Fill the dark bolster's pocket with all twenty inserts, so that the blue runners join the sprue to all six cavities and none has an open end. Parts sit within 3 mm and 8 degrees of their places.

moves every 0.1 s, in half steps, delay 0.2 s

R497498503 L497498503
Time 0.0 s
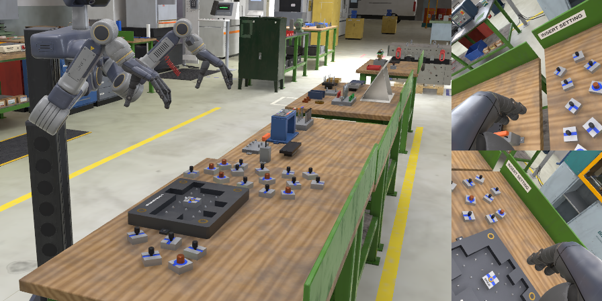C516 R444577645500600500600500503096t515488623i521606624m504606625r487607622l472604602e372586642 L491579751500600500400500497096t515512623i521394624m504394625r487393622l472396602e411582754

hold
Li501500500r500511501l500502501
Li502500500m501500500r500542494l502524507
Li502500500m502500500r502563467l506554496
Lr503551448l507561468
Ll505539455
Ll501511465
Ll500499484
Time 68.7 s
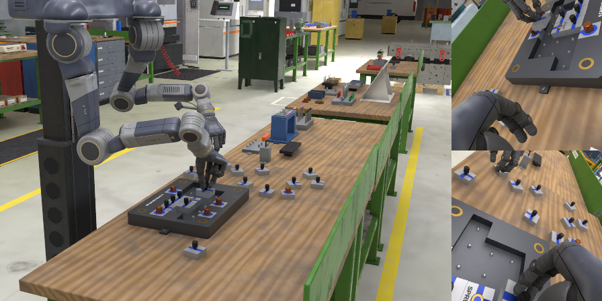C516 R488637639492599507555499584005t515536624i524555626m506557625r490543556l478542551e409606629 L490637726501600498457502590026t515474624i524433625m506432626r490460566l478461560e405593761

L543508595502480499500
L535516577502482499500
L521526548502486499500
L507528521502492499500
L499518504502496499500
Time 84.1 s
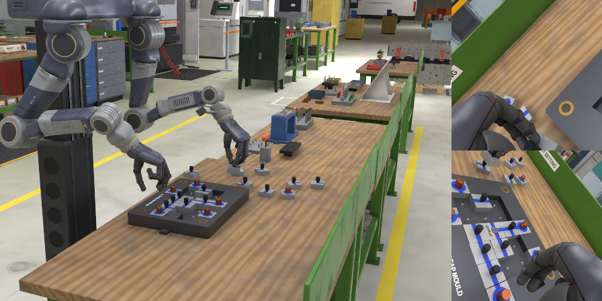C516 R446630609502600500597498524029t515525624i524569626m506569625r490540566l479539559e352595633 L505633683495600500421496561005t515464624i524444626m506444625r490457556l478458550e420606732

R452492438499510503500 L399502446501520502500
R466494457501508502500 L414510453499518503500
R481496475 L438518466499514503500
R493498492 L467526484501510502500
L488524496501506502500
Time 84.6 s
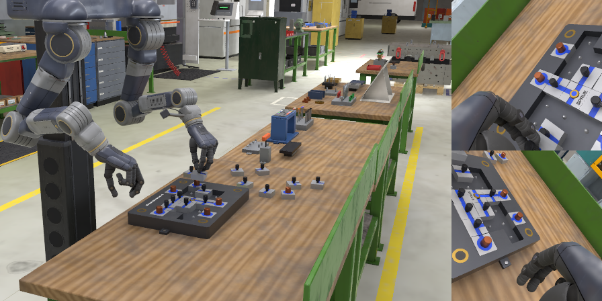C516 R433627592501600500599499515029t515525624i524569626m506569625r490540566l479539559e354596635 L480634669494600501432495573005t515464624i524444626m506444625r490457556l478458550e414603741

hold
hold
hold
L500498500
hold
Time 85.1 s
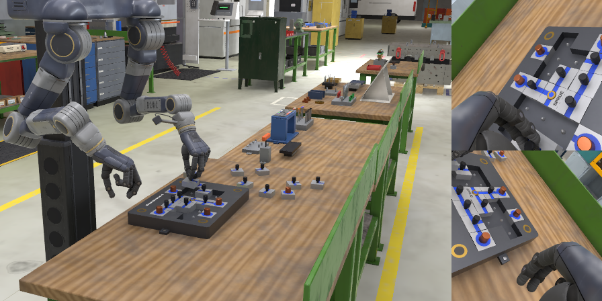C516 R432627591500600500599500514029t515525624i524569626m506569625r490540566l479539559e354596635 L475638667493600502436494577005t515464624i524444626m506444625r490457556l478458550e413603743

hold
L499498503
R499500503
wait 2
L499508503496504501500
L499518504494506502500
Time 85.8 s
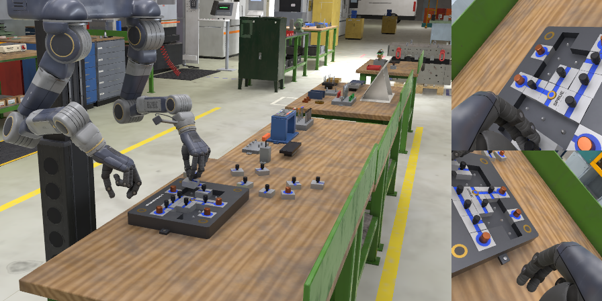C516 R432627591500600500599500514029t515525624i524569626m506569625r490540566l479539559e354596635 L476639667493600502436494576005t515464624i524444626m506444625r490457556l478458550e413603743

L501516504496504501500
L501508502
L502502499
L504500499
L503500501499500496500
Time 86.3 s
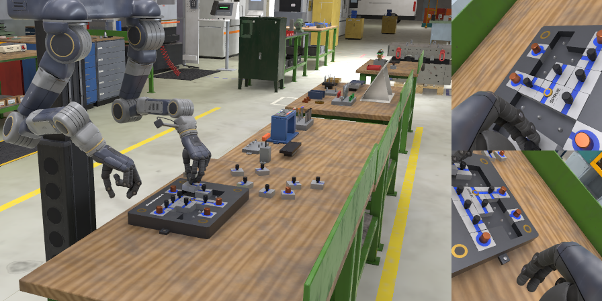C516 R432627591500600500599500514029t515525624i524569626m506569625r490540566l479539559e354596635 L476642667492600499438495579005t515464624i524444626m506444625r490457556l478458550e412602743

L498504505497500492500
L494508506494500489500
L492512507494500487500
L493514504497500491500
L494514502498500494500
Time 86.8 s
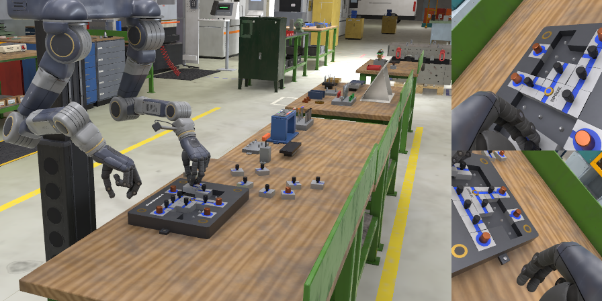C516 R432627591500600500599500514029t515525624i524569626m506569625r490540566l479539559e354596635 L476644667498600497438501579005t515464624i524444626m506444625r490457556l478458550e410601746

hold
hold
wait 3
L501500502
hold
L501500502t500489496
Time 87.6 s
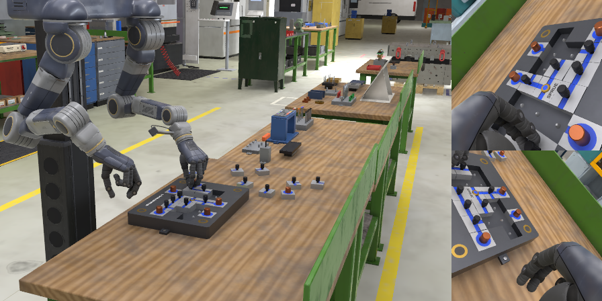C516 R432627591500600500599500514029t515525624i524569626m506569625r490540566l479539559e354596635 L475646668502600496438505579005t515465624i524444626m506444625r490457556l478458550e407599748

hold
hold
Lt501495498i499504498m500502499
Lt501500500i500499500m500501500
Lt500501500i500498500m500498500
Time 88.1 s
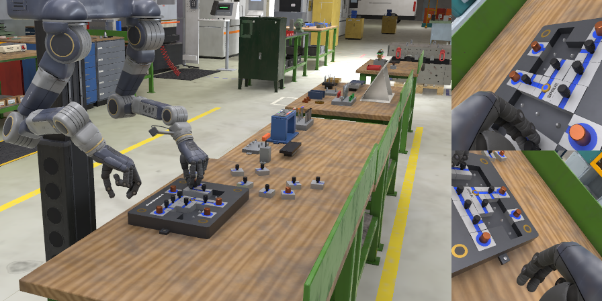C516 R432627591500600500599500514029t515525624i524569626m506569625r490540566l479539559e354596635 L476646668502600495438505579005t515464624i524445626m506444625r490457556l478458550e407599748

L499496503t500502500i500497500m500497500
L499480503t500503500i500496500m500496500
L498466507t500505500i500492500m500494500r500501502l500501501
L498462530500498500500t500503500i500494500r500504504l501502505
L496464563500496500500t500502500m500496500r500501505l500501504e470476529
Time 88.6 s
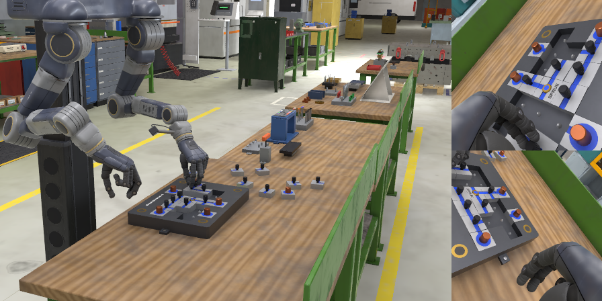C516 R432627591500600500599500514029t515525624i524569626m506569625r490540566l479539559e354596635 L476645668502600495438505579011t515467624i524441626m506441625r490457556l478458550e407599748

L494476595503492501500t500502500m500497500r500501503l501502504e454460543
L493492615503492501500r500499504l500501504
L493500623503492501500m500499500l501501504
L494500625503490501500r500499503
L493500623503490501500r500500502
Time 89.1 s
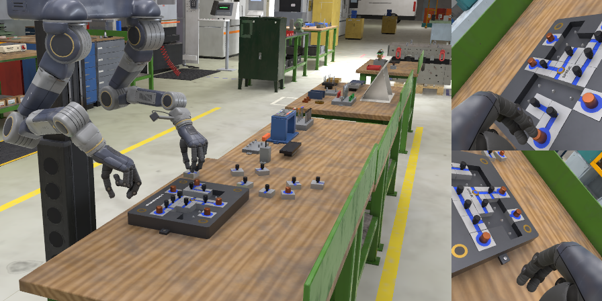C516 R432627591500600500599500514029t515525624i524569626m506569625r490540566l479539559e354596635 L474637687501600497435504575022t515471624i524435626m506435625r490459561l478461556e397591757

L494502618503490501500l500500501
L496510605503490501500r500501501e477436537
L497518585503492501500r500501501e477464506
L497526552503494501500e478498478
Re494498496 L497528522e483516468
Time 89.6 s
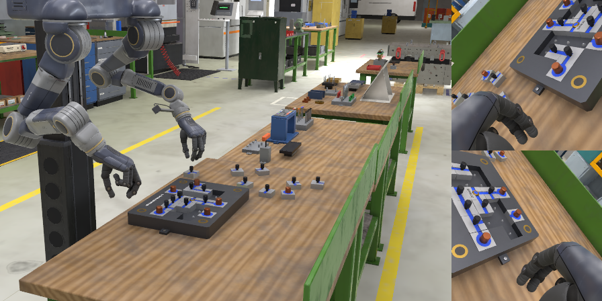C516 R432627591500600500599500514029t515525624i524569626m506569625r490540566l479539559e354596635 L472638719501600499428501569022t515472624i524435626m506434625r490459565l479461559e386571770

L500518506e492516477
L500506500500498500500e497506491
hold
hold
L500512500
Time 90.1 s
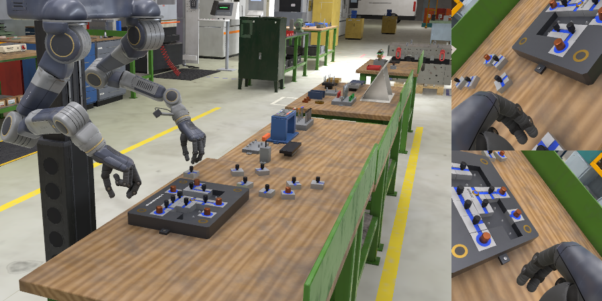C516 R432627591500600500599500514029t515525624i524569626m506569625r490540566l479539559e353596635 L472643727500600500426500567022t515472624i524435626m506434625r490460566l479461559e383572765

L499524498t500496500i500506499m500504500
L499530498i500507499m500505500
L500528500t500496500m500505500
L500522500t500496500i499504500m500505500
L499516498i499504500m500505500
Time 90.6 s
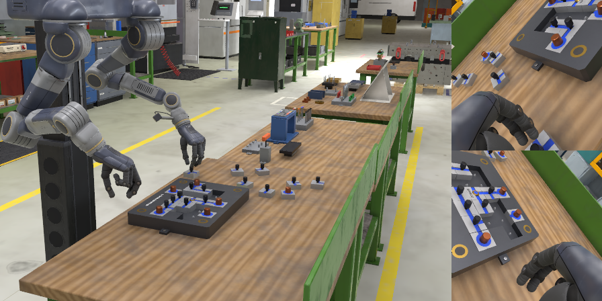C516 R432627591500600500599500514029t515525624i524569626m506569625r490540566l479539559e353596635 L472648727500600499426500567016t515469624i524440625m506437625r490460566l479461559e383573765

Lt500496500i500504500m500505500
Lt500496500i500499500m500500499
L499500503t501497499i500501500m500502499
Lt501493498i499503499m500504498r500500498l500500498
Lt501490496i499506498m500507497r500500497l501500497
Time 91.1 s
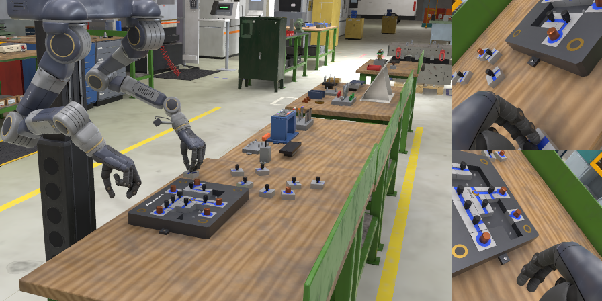C516 R432627591500600500599500514029t515525624i524569626m506569625r490540566l479539559e353596635 L472651726500600499426501567008t515466625i524444625m506443626r490460566l479461559e384574765

hold
L500500500t500490497i499506498m499507498r500500497l501499497
Lr500500497
L500498500l500500498
L500484500t500489497i499504499r500500497l500500498
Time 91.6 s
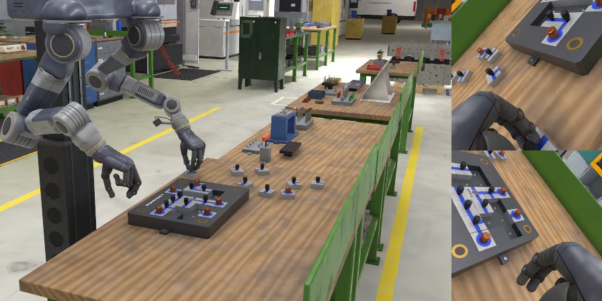C516 R432627591500600500599500514029t515525624i524569626m506569625r490540566l479539559e353596635 L472651727500600500426500567005t515464624i524445625m506443625r490460562l479461556e384574765

L499464498502502499500
L502442493500514500500m500506497r500499497l500499498
L500428481501526502500e513496519
L500432449501542502500e532522512
L500446420501554502500r499499499l500499499e566546520
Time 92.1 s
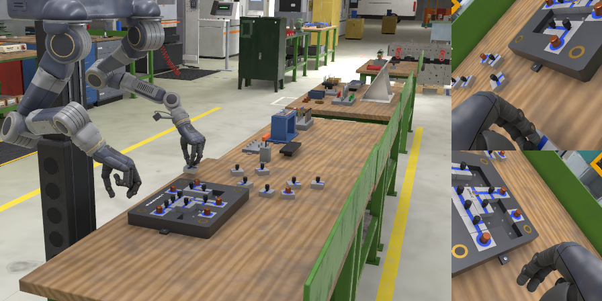C516 R432627591500600500599500514029t515525624i524569626m506569625r490540566l479539559e353596635 L472644726500600500429500570005t515464624i524445625m506443626r490459558l479460553e384572767

L500470401501560504500e596562522
L499490391503560503500
L500498388503558501500r500499499l500499499
L500500388501558502500
L498498389501560502500
